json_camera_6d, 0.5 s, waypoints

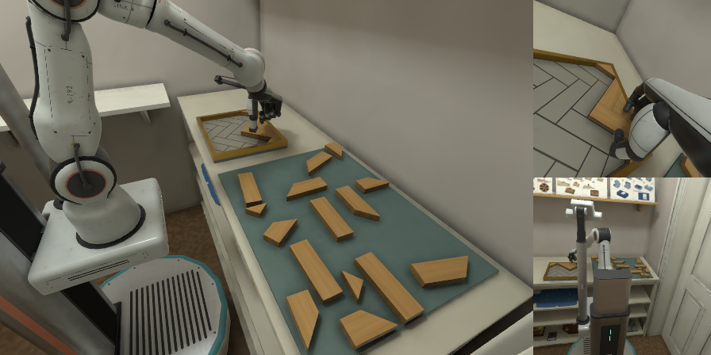R -29 -196 963, -3 78 63, 35 -58 73, 27, tips 23 33 154, 23 100 156, 9 62 105, -14 57 93, -30 56 84. Base. Camera 1326, 0 -79 -61
{"arm": {"position": [-0.029, -0.196, 0.963], "rotation": [-0.935, -0.246, 0.257, 0.354, -0.582, 0.732], "gripper": 0.027, "thumb": [0.023, 0.033, 0.154], "index": [0.023, 0.100, 0.156], "middle": [0.009, 0.062, 0.105], "ring": [-0.014, 0.057, 0.093], "little": [-0.030, 0.056, 0.084]}, "base": [0.000, 0.000, 0.000]}

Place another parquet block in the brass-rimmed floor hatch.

{"arm": {"position": [0.075, -0.095, 0.829], "rotation": [-0.999, 0.014, -0.041, -0.041, -0.623, 0.781], "gripper": 0.027, "thumb": [0.023, 0.033, 0.155], "index": [0.023, 0.100, 0.157], "middle": [0.009, 0.062, 0.105], "ring": [-0.014, 0.057, 0.093], "little": [-0.030, 0.056, 0.084]}, "base": [0.000, 0.000, 0.000]}
